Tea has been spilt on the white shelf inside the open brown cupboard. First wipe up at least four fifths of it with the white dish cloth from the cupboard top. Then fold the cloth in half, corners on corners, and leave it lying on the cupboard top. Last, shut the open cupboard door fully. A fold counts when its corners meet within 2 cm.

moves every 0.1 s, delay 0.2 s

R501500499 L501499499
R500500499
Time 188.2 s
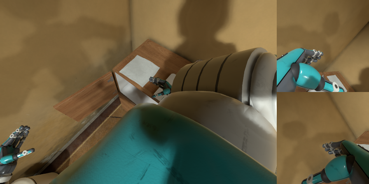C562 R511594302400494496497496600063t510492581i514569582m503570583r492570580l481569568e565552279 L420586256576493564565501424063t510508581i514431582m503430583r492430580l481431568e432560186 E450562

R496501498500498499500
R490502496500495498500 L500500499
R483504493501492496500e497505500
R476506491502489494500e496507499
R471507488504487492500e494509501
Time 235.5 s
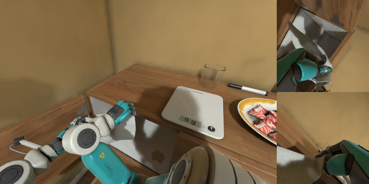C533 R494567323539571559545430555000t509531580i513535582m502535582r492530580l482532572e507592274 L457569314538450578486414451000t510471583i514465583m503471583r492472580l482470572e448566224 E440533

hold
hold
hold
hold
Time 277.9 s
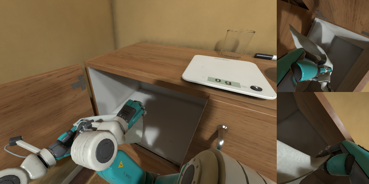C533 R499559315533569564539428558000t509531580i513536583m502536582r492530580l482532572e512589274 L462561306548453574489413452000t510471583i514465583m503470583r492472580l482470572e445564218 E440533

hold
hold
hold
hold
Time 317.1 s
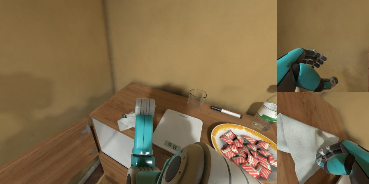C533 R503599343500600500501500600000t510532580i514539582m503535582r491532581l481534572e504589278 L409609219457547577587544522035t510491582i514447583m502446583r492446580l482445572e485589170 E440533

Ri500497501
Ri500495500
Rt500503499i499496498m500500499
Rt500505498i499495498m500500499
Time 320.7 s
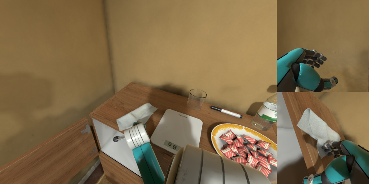C533 R498606329501599517505483598059t510497582i514565582m503567583r491565581l482565570e522595263 L409609219457547577587544522035t510491582i514447583m502446583r492446580l482445572e485589171 E440533

R500503498507500499500e518495504
R498504497513500499500e512498494
R497505496516500499500e509499489
R497505497516499498500i500499500m500497500e507499490
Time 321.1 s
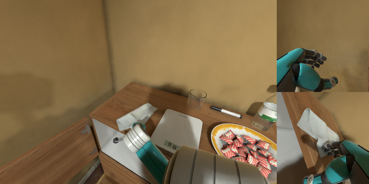C533 R498606329502598522505478597060t510497582i514566582m503566582r491566581l482565570e533592268 L409609219457547577587544522035t510491582i514447583m502446583r492446580l482445572e485589171 E440533

R498504498515499498500e505499492
R498504498515499498500t500501500i500498500m500496500r500499500l500499500e504499494
R498504499516500498500l500499500e502500495
R498504500516500498500t500501500m500497501r500498500e501500498
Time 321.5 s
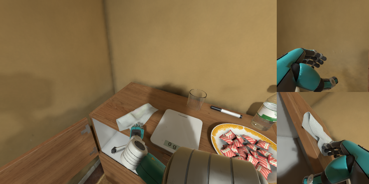C533 R497608329505590543503456590059t510497582i514565582m503565582r491566581l482565570e537592264 L409609219457547577587544522035t510491582i514447583m502446583r492446580l482445572e485589171 E440533

R498504500515500498500t500501500m500497501e501500499
R498504499515499498500t500501500i500499500e500500502
R498504499516499498500m500497500e498501502
R498504500514499498500
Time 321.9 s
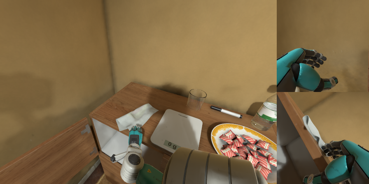C533 R496610329507577563501437578056t510498582i514564582m502563583r491564581l482562571e538591263 L409609219457547577587544522035t510491582i514447583m502446583r492446580l482445572e485589171 E440533

hold
R500500500502500500500
R501500500
Rm501497500
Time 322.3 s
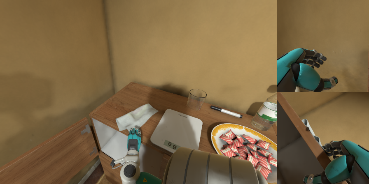C533 R495611330508564576498424565055t510499582i514563582m502563583r491564581l482562571e537591263 L409608219457547577587544522035t510491582i514447583m502446583r492446580l482445572e485589171 E440533

hold
R500500499t500501500i500499500r500499500l500501500
R497500499501501500500
R494500499t500502500i500498500r500498500l500499500
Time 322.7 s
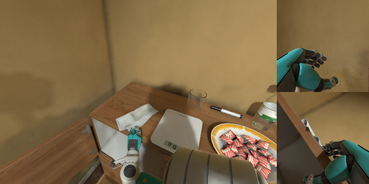C533 R495611330509564576499424564055t510499582i514563582m503563583r491564581l482562571e537592263 L409608219457547577587544522035t510491582i514447583m502446583r492446580l482445572e485589171 E440533

R493499498501502500500t500501500l500499500
R493499498502502500500t500501500m500498500e493501504
R493499499i500498501m500498500l500499501
R495498499501501500500t500503501i500497501m500499500r500494500l500496501
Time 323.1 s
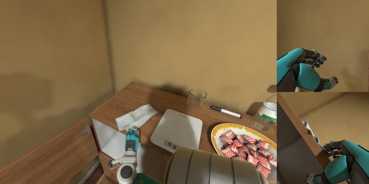C533 R493611329510563577500423564052t510500582i514562582m503562583r491562581l482562571e534592263 L409608219457547577587544522035t510491582i514447583m502446583r492446580l482445572e485589171 E440533

R498495500t500509501i500494501m500498500r500493500l500494501
R500493501t500504500i500496500m500496500r500496500l500497501
R501493502501501501500t500500499i501500500m500499500r500498500
R501494502502501501500t500503500i500499500m500498500r500498500l500498500
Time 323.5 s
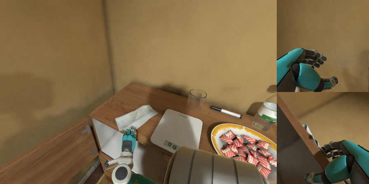C533 R490610329511562578501422562047t510503583i513559583m503560583r491557581l482558572e532593264 L409609219457547577587544522035t510491582i514447583m502446583r492446580l482445572e485589171 E440533

R501495502502501501500t500499500i500501500r500497500
R501496501502502502500t500506500i500497500m500498500l500497500
R501496501502502502500t500503500m500495500r500498500
R501496501502501502500m500495500
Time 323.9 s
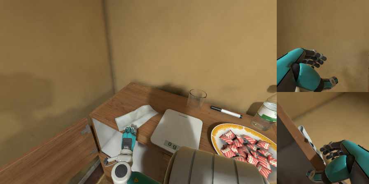C533 R490607330512560579502420561041t510507582i514557583m503558583r491554581l482555572e532593265 L409609219457547577587544522035t510491582i514447583m502446583r492446580l482445572e485589171 E440533

Ri500497500
Rt500505500i500499500m500499500
Rt500501500m500499500
Ri500498500
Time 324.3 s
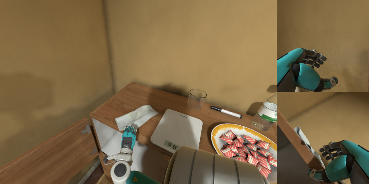C533 R490606330512559580505419559034t510509582i514554583m503553583r491552581l482554572e532593265 L409609219457547577587544522035t510491582i514447583m502446583r492446580l482445572e485589171 E440533

R501499500l500499500
R502497500501500501500
R503494500502500501500i500498500m500499500r500499500
R504493500503499501500
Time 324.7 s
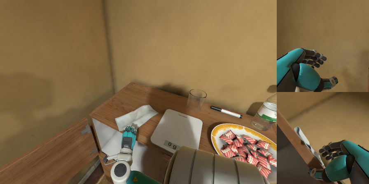C533 R490606331511559580505419559032t510511582i514552583m503552583r491552581l482554572e532593265 L409609219457547577587544522035t510491582i514447583m502446583r492446580l482445572e485589171 E440533

R504493500502499502500t500501500m500499500r500498500l500499500
R503494500501499501500
R502494501t499503499i500497499r500493500l500493500
R501494501501500500500t499510499i500494499m500498500
